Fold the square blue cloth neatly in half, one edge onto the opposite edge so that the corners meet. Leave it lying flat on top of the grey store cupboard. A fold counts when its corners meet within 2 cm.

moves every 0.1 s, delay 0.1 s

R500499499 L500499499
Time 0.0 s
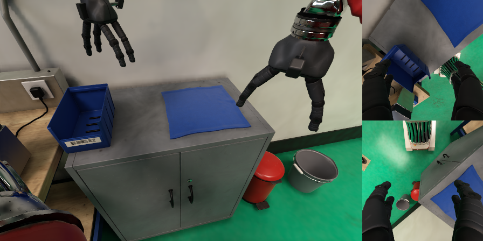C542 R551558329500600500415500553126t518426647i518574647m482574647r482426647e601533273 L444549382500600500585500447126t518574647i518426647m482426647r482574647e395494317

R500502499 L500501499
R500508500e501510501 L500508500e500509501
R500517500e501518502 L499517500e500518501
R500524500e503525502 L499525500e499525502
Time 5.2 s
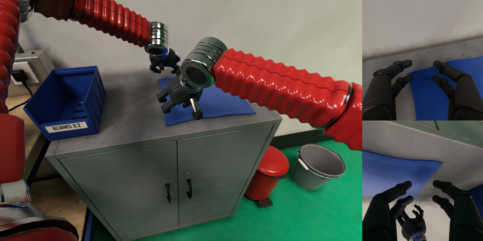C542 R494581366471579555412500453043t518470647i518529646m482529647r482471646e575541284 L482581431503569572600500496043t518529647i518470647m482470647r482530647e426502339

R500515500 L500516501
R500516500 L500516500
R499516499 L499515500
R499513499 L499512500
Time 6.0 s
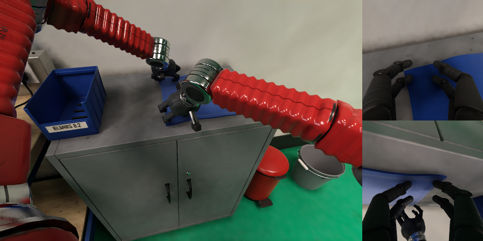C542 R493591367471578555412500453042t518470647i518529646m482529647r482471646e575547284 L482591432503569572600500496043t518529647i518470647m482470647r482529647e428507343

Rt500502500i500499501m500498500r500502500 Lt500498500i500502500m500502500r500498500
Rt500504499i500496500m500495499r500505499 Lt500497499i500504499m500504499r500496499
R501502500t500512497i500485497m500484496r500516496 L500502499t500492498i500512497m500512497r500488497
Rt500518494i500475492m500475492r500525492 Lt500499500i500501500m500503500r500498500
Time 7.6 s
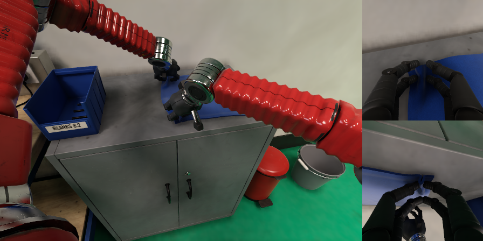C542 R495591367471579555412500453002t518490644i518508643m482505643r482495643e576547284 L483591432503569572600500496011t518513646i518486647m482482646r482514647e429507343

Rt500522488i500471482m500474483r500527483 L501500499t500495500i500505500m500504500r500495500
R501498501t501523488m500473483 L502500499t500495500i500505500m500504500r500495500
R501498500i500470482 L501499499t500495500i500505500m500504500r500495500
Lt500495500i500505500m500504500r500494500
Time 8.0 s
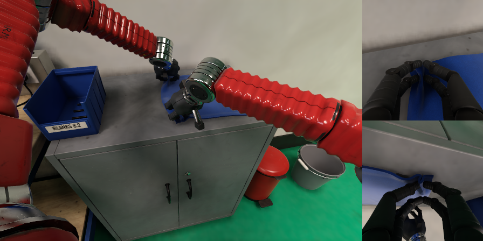C542 R496591368471579555412500453001t518491645i518508643m482505643r482495643e576547283 L484591432503569572600500496000t518507647i518492647m482486646r482510647e430507343

Rt500523487r500527483 Lt500495500i500505500m500504500r500494500
R500498500i500469481 L500498500t500494499i500507499m500505500r500493499
R500496500 L500497500t500495499m500506500r500492499
R499495500 L499496500m500507499
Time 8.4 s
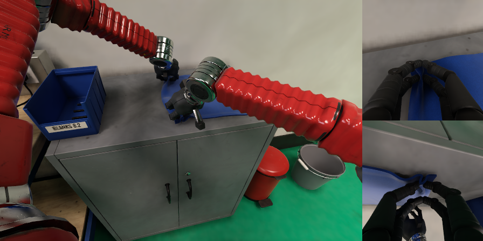C542 R496591368471579555412500453001t518491645i518508644m482505643r482495643e576547283 L484590432503569572600500496000t518505648i518493648m482487648r482507648e430506343

R499494499 L499495499t500493497i500510496m500508497r500490496
R501494499 L501493499t500484492i500523488m500521490r500478488
R504492500 L503491500500501499500t500476485i500535478m500533480r500466477
R506488501 L506487501501501498500t500471481i500541470m500540473r500460470
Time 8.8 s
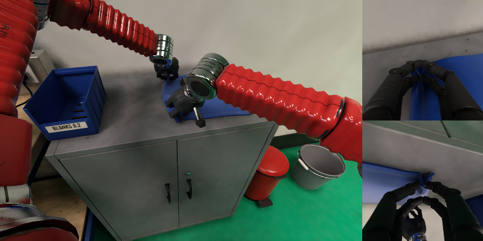C542 R496589368471579555411500453001t518491645i518508644m482505643r482495643e576546283 L485589431503569572600500496000t518504648i518493648m482487648r482506648e430506342

R508484501 L507484501501501498500i500541470
R509483501 L509483501501501498500
R510483501 L510483502500502497500
R506489501 L506489501
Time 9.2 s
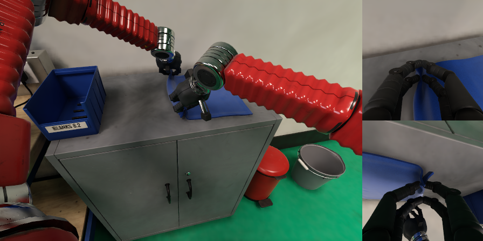C542 R500583369471579555411500453001t518491645i518508644m482505643r482495643e578543283 L488583432506569573600497494000t518503647i518494648m482488647r482505648e430504341

R502495500
L500498499
hold
Rm500472483r500528483
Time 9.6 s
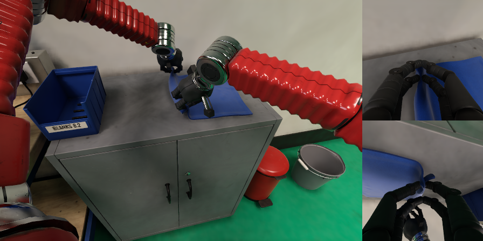C542 R501581369471579554412500453001t518492645i518509644m482505643r482495643e579542283 L489581433508569572600496493000t518503647i518494648m482488647r482505648e430503341

hold
Rm500472482r500528482
hold
hold
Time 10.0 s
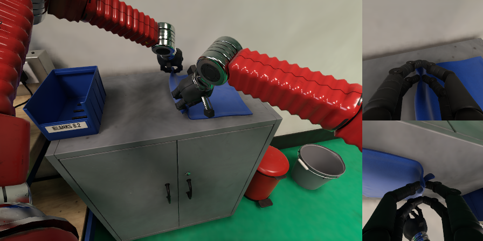C542 R501581369471579555412500453001t518492645i518509644m482505643r482495643e579542282 L489581433508569572600496493000t518503647i518494648m482488647r482505648e430503341

hold
hold
hold
hold
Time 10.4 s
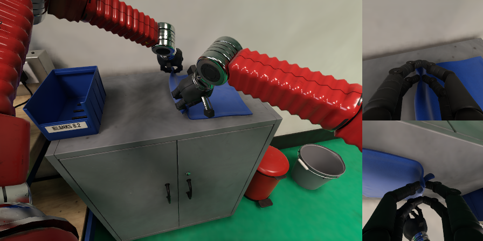C542 R501581369471579555412500453001t518492645i518509644m482505643r482495643e579542282 L489581433508569572600496493000t518503647i518494648m482488647r482505648e430503341

R507491501 L507491501501501498500
R516483502 L515483502502503495500
R527480504e514489495 L525479504502505492500
R533483506e517490493 L531482506502507490500
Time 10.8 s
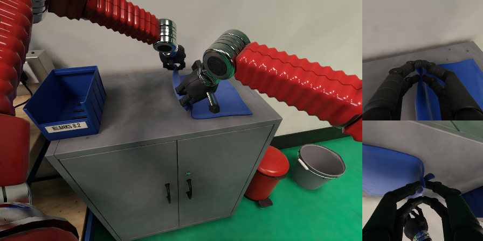C542 R506577370471579555412500453001t518492645i518509644m482505643r482495643e581541282 L494577434513567573599491490000t518503647i518494648m482488647r482505648e431503341

R536490508 L534490507503507489500
R538497508i500468480 L535498507503507488500m500539475
R537504507 L535505507502507488500
R535509506 L533509507503507489500
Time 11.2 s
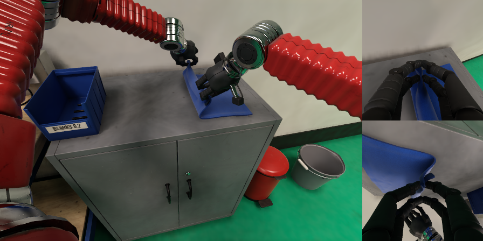C542 R521575374471579555412500453001t518492645i518509644m482505643r482495643e588539279 L509575437530561573595476480000t518503647i518494648m482488647r482505648e434505343

R531513506 L529513506503507490500
R526514505 L524515505502506492500m500539475
R519513503 L518512504501504494500
R514510502 L513509502501503495500
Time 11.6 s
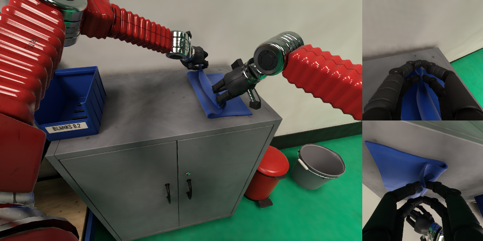C542 R533581376471579555412500453001t518492645i518509644m482505643r482495643e594543276 L521581440544555571589465471000t518503647i518494648m482488647r482505648e438514347

L507504501
R502501500 L501501500
hold
hold
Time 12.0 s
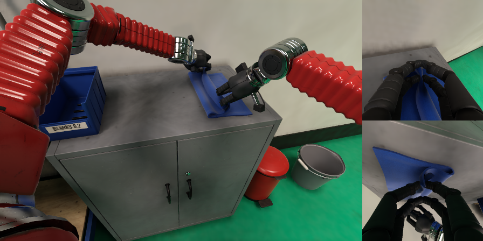C542 R536583377471579555412500453001t518492645i518509644m482505643r482495643e596545275 L524583440547553571588463469000t518503647i518494648m482489647r482506648e440519348

R499498499
hold
hold
hold
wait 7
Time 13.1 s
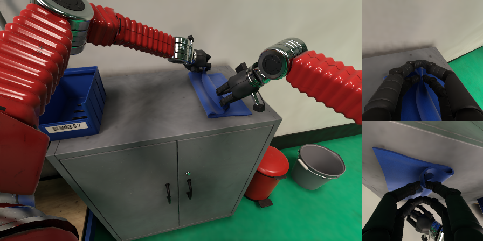C542 R536583377471579555412500453001t518492645i518508644m482505643r482495643e595545275 L524583440547553571588463469000t518503647i518494648m482489647r482506648e440519348

hold
hold
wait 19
R508503501 L511502502
R515508502 L522506505
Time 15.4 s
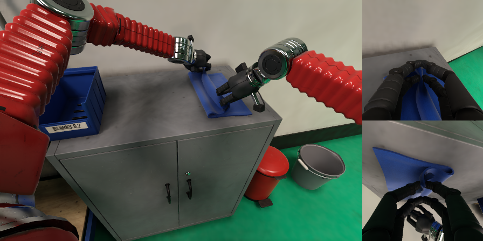C542 R536583377471579555412500453001t518492645i518508644m482505643r482495643e596545275 L524583441547553571588463469000t518503647i518494648m482489647r482506648e440519348

R518509503 L525507505
R513506502r500528482 L517504504i500540471m500538476r500461471
R505502500t500515492i500477488m500481489r500519489 L506499502t500482489i500530481m500529484r500471481
Rt500500499i500496498m500500499r500500499 Lt500502497i500506494m500509495r500495494
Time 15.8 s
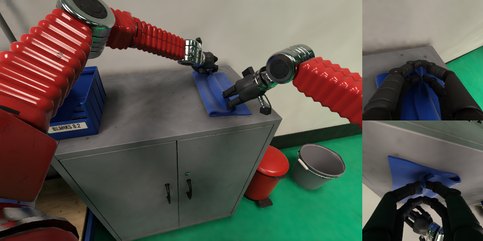C542 R542587378471579555412500453001t518492645i518508644m482505643r482495643e597548274 L533586443547553571588463469000t518503647i518494648m482489647r482506648e449521349

Rt500490502i500510502m500513503r500487503 L500496500t500515499i500489498m500493499r500512498
Rt500488502i500512502m500515503r500485503 Lt500516500i500486499m500490500r500514498
Rt500489502i500514503r500488503 Lt500512501m500488501r500514499
Rt500496500i500506501 Lm500493501r500508500
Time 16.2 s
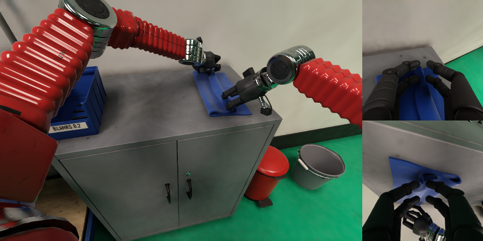C542 R543587378471579555412500453019t518481647i518517646m482516646r482484646e597548274 L533585443547553571588463469017t518517646i518485646m482483646r482517646e450521349

Lm500498500r500502500
Rt500501500 Lt500501500i500498500r500500501
R498492498i500499500 L500497499t500503500i500497500m500498500r500501500
R495483498r500501500 L501495500t500501500i500499500m500500501r500500501
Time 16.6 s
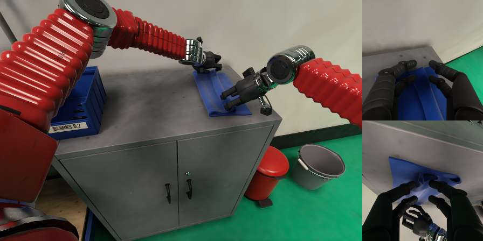C542 R543587378471579555412500453025t518480646i518521647m482520646r482481647e597548274 L533585443547553571588463469025t518520646i518480646m482479646r482522646e450521349

R488481497t500503500i500496500m500497500r500504500 L502491500t500504500i500496500m500497500r500503500e500500500
R477487495t500505500i500495500m500495500r500505500 L503486500t500501500i500499500m500499500r500501500e499498499
R472499494t500505500i500495500e492497505 L500479497t500504500i500496500m500496500r500504500
R472511494t500503499i500495499m500496499r500505499e491503505 L497470492t500502500i500498500m500498500r500502500
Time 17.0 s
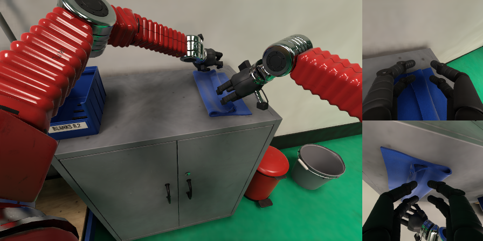C542 R536581377471579555412500453018t518483647i518517647m482517646r482484647e596545275 L534582443547553571588463469030t518523647i518477646m482477646r482523646e450520349

R482516495t500509496i500486494m500487495r500514494e494506503 L490463485t500504500i500496500m500496500r500504500
R490516496t500502499i500498499m500498499r500502499 L483460480i500498500m500498500r500502500
R500510499t500499501i500503501m500502501r500496501 L478460477t500503500i500496500m500497500r500503500
R509504501 L475464476i500498500
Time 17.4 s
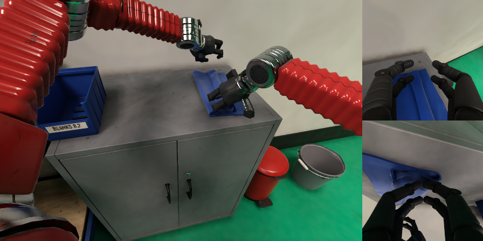C542 R530588375471579554412500453004t518489645i518509644m482510644r482492644e593547276 L529567437547552571588463469038t518527647i518474647m482473647r482527647e443511346

R517499503m500503502 L477473478500500500500t500503500i500496500m500496500r500504500
R524499504 L481480482t500506500i500494500m500494500r500506500
R527499505 L488489488t500507500i500493500m500493500r500507500
R529499505 Lt500505500
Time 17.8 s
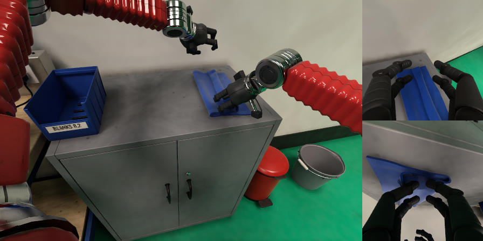C542 R536589377471579555412500453012t518486646i518514646m482515647r482486646e596548275 L521558430547552571588463469045t518531647i518470647m482470647r482530647e430504341

R525495504
R520489503
R511478502
R506468500
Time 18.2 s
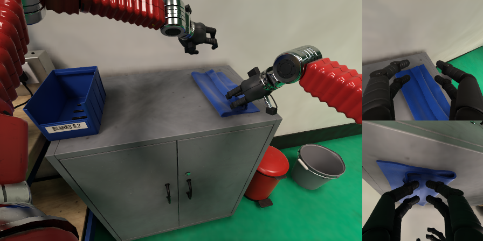C542 R547586379471579555412500453012t518486646i518514646m482515647r482485646e599548273 L520557428547552571588463469055t518535647i518465647m482465647r482535647e428503340

R502470500 L499498499
R501484499
R499496499
hold
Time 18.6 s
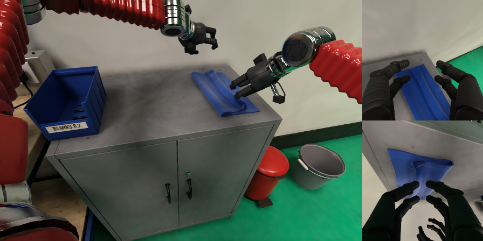C542 R548578379471579555412500453012t518486646i518514646m482515647r482485646e599543273 L520557428547552571588463469055t518535647i518465647m482465647r482535647e428503340

Rt500499501m500501500
R500498499499505500500t500497501i500503501m500502500r500498501
R501499499499513501500t500499500i500501500m500501500r500499500e501492500
R501499499499519502500t500496500i500504500m500503500r500496500
R502500498498520502500t500499500i500501500m500501500r500499500
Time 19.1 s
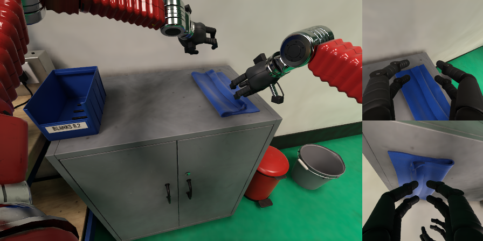C542 R549578379475579556408499461016t518484647i518516647m482516647r482484647e599542273 L520557428547552571588463469055t518535647i518465647m482465647r482535647e428503340

R501501498498520502500t500497500i500503500m500503500r500497500
R501502499498520502500t500496500i500505500m500505500r500495500
R501502498498520502500
R502502498498520501500
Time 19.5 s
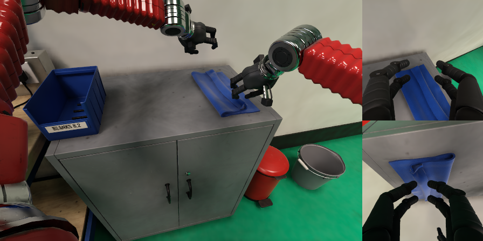C542 R550578379488580559401496486020t518482647i518518646m482518647r482482647e597539274 L520556428547552571588463469055t518535647i518465647m482465647r482535647e428503340

R502502498498520501500
R501502498498520502500
R502503498498520502500
R501504498498521502500
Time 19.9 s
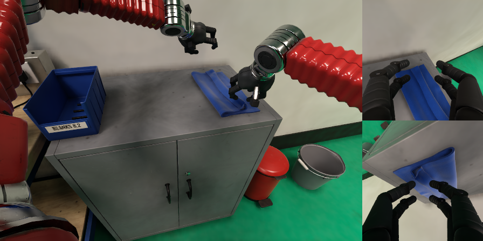C542 R551580379505582557402493518028t518478647i518522646m482522647r482478646e594538276 L520556428547552571588463469055t518535647i518465647m482465647r482535647e428503340

R502504498498521501500
R501504498498520501500e483496508
R501504498498520502500
R501505498498520502500
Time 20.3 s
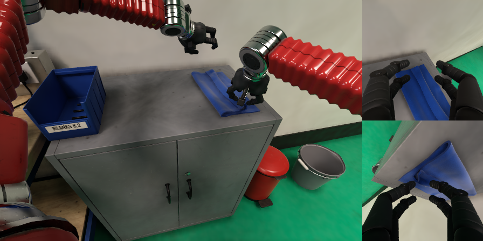C542 R552582378519584551412491546028t518478647i518522646m482522647r482478646e587537279 L520556428547552571588463469055t518535647i518465647m482465647r482535647e428503340

R500505498498520502500
R500506498498520501500
R500507498499520501500
R501508498499520501500
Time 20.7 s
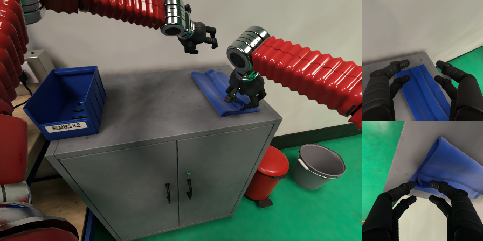C542 R553585377530586542429491570028t518478647i518522646m482522647r482478646e579538283 L520556428547552571588463469055t518535647i518465647m482465647r482535647e428503340

R501507499499516501500
R500505499499510501500
R499502499
R500500499500502500500
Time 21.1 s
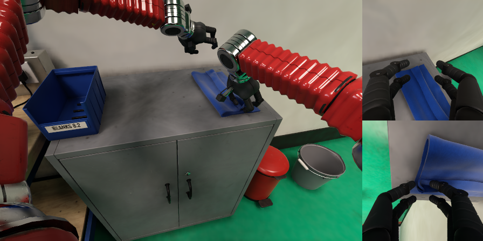C542 R554589377537587533447491584028t518478647i518522646m482522647r482478646e571539285 L520556428547552571588463469055t518535647i518465647m482465647r482535647e428503340

Rt500501500m500499500
R499499499500500500500
Rt500505498i500494498m500493498r500506498
Rt500502500i500499500m500498500r500501500
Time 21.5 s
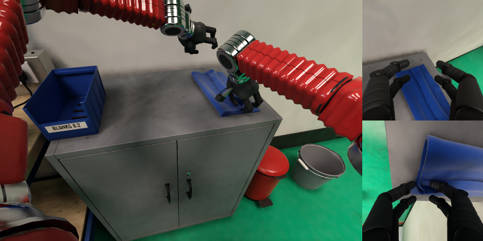C542 R554589376537587532448491585027t518479647i518522646m482521647r482478646e570540285 L520556428547552571588463469055t518535647i518465647m482465647r482535647e428503340

Rt500502500i500498500m500498500r500502500
Rt500508497i500490497m500489496r500510497
Rt500501500i500500501m500499500r500500501
Rt500500501i500498501m500500501r500501501
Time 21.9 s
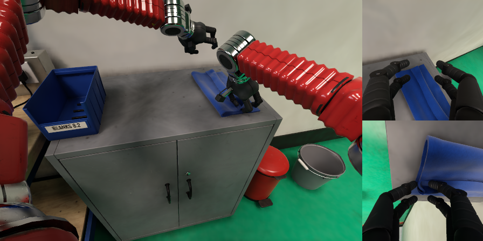C542 R554589376537587532448491585018t518483646i518518646m482516646r482482646e570540285 L520556428547552571588463469055t518535647i518465647m482465647r482535647e428503340

Rt500503500i500495499m500496499r500505499
Rt500511496i500485494m500485494r500516494
Rt500500501i500501501m500501501r500499501
Rt500497502i500503503m500504503r500497503
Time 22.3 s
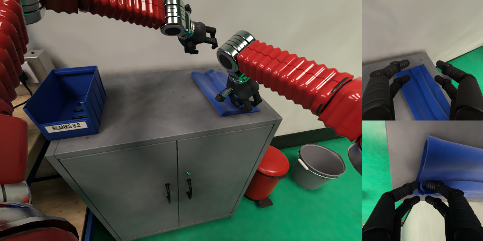C542 R554589376537587532448491585006t518489645i518511644m482509644r482490644e570540285 L520556428547552571588463469055t518535647i518465647m482465647r482535647e428503340

Rt500502500i500497500m500499500r500502500
Rt500511495i500485494m500486494r500515494
Rt500500501i500501501m500502501r500499501
R500498499t500497501i500503501m500505502r500495502
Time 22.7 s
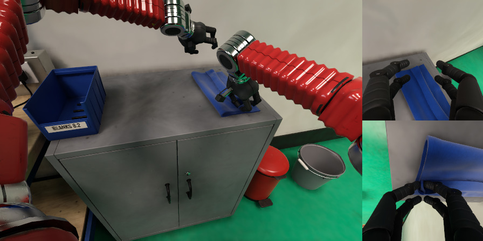C542 R554589376537587532448491585002t518491645i518509645m482507644r482493644e570540285 L520556428547552571588463469055t518535647i518465647m482465647r482535647e428503340

Rt500504499i500494498m500497499r500504499
Rt500511495i500484493m500486494r500515493
Rt500513495i500482492m500483492r500518492
Rt500519490i500473485m500476486r500524486
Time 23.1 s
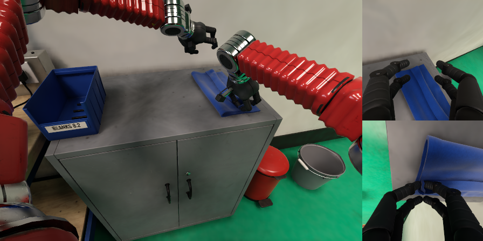C542 R554589376537587532448491585002t518491645i518509645m482506644r482494644e570540285 L520556428547552571588463469055t518535647i518465647m482465647r482535647e428503340

Rt500523487i500468480m500471482r500529481
R499498499t500523486i500467479m500470481r500529480
hold
R499497500t500523486
R500495500
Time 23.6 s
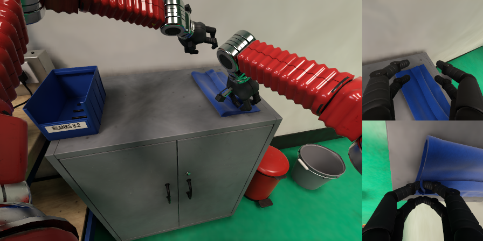C542 R554589376537587532448491585000t518492645i518508645m482505643r482495644e570540285 L520556428547552571588463469055t518535647i518465647m482465647r482535647e428503340

R501492499
R503488499
R507486500
R510485501
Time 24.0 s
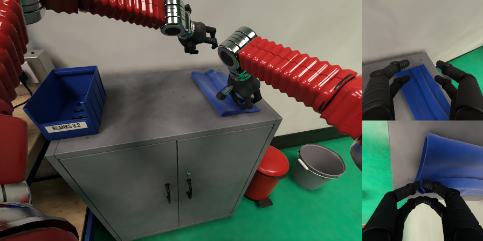C542 R554587376537587532448491585000t518492645i518508645m482505643r482495644e570538285 L520556428547552571588463469055t518535647i518465647m482465647r482535647e428503340

R514488501
R517490502
R519493502
R518497502
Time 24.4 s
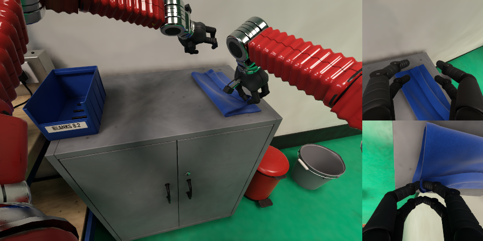C542 R560582377537587532448491585000t518492645i518508645m482505643r482495644e572536284 L520556428547552571588463469055t518535647i518465647m482465647r482535647e428503340

R515500502
R512502501
R508501500
hold
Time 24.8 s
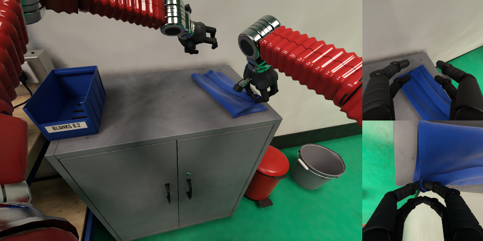C542 R566582379537587532448491585000t518492645i518508645m482505643r482495644e575536284 L520556428547552571588463469055t518535647i518465647m482465647r482535647e428503340

R500499499
Re500497500
hold
hold
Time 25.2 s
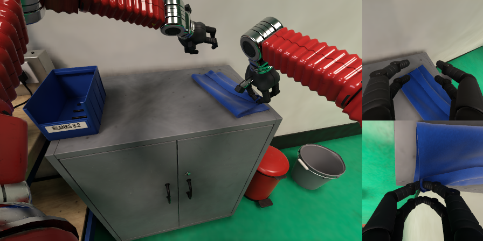C542 R567583379537587532448491585000t518492645i518508645m482505643r482495644e576536283 L520556428547552571588463469055t518535647i518465647m482465647r482535647e428503340

hold
hold
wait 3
Le497506502
Le493513504
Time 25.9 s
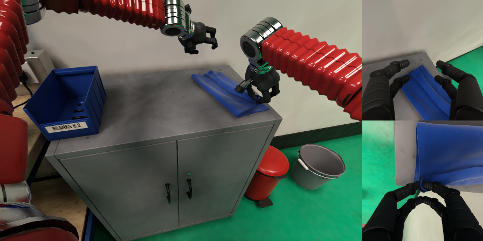C542 R567583379537587532448491585000t518492645i518508645m482505643r482495644e575536283 L520556428547552571588463469055t518535647i518465647m482465647r482535647e428503340

Le491519506
Le492519506
Le493518505
Le494519505
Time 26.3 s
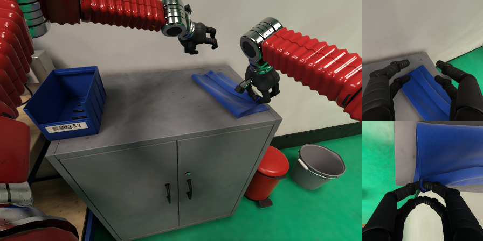C542 R567583379537587532448491585000t518492645i518508645m482505643r482495644e576536283 L520557428547552571588463469055t518535647i518465647m482465647r482535647e425509342

Le494518504
L500499499500501500500t500499500i500501500m500501500r500499500e495515503
L502505491502506502500t500498500i500503500m500503500r500497500e495505500
L505512483503512504500t500492499i500511498m500511498r500489498e495495497
